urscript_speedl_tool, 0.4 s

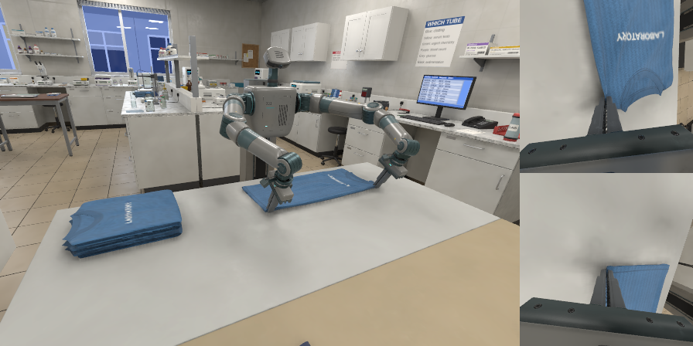R 64 533 905, -18 90 39, -39 -43 82, 4. L 624 532 1176, -18 91 38, -39 -42 82, 3. Base. Camera 555, 1 38 92, 100 -4 0

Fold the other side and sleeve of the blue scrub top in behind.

speedl(in_tool([0.001, 0.000, -0.001, -0.01, -0.01, 0.02]), a=5) # right
rq_move(204) # right
speedl(in_tool([0.001, 0.002, 0.001, 0.00, 0.00, 0.00]), a=5) # left
rq_move(202) # left
set_base([0.000, 0.000, 0.000])
